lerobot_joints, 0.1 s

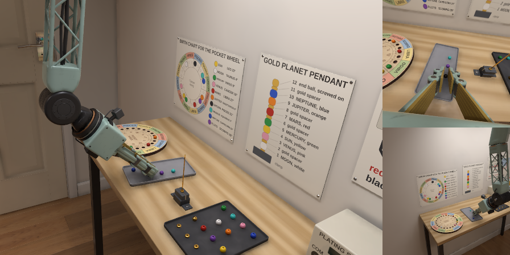R joints -25 52 137 -155 53 5, 732 195 35, 71 -5 -71, -6 -100 1, 12. Torso joints 153. Base. Camera 346 -568 564, 52 75 -41, 84 -54 8
{"j1.pos": -24.5, "j2.pos": 52.1, "j3.pos": 137.1, "j4.pos": -155.2, "j5.pos": 53.4, "j6.pos": 4.8, "grip.pos": 7, "t1.pos": 153.3, "forward.pos": 0.0, "left.pos": 0.0, "turn_left.pos": 0.0}

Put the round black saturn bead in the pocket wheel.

{"j1.pos": -24.5, "j2.pos": 51.1, "j3.pos": 137.5, "j4.pos": -155.0, "j5.pos": 52.7, "j6.pos": 4.5, "grip.pos": 5, "t1.pos": 153.3, "forward.pos": 0.1, "left.pos": 0.0, "turn_left.pos": 0.0}
